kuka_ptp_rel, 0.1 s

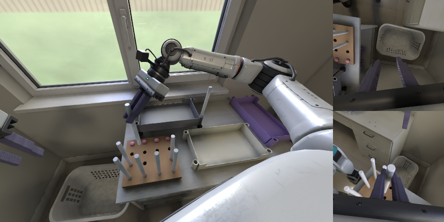R joints 87 43 -79 98 -58 68 132, 444 -27 1080, -13 70 -70, 99 17 -1, 15. L joints 98 59 -85 108 95 -96 -130, 452 280 1044, 9 -2 -100, -1 100 -2, 44. Torso joints 398. Base. Head -25 44. Camera 144 -35 1371, 65 -31 -69, -42 -91 0

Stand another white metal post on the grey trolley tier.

R: PTP_REL {A1 0.96, A2 -2.34, A3 0.33, A4 -5.78, A5 0.61, A6 1.98, A7 -1.05}
R: GRIP(0.0)
L: PTP_REL {A1 -0.03, A2 0.01, A3 -0.01, A4 -0.06, A5 -0.01, A6 0.03, A7 -0.08}
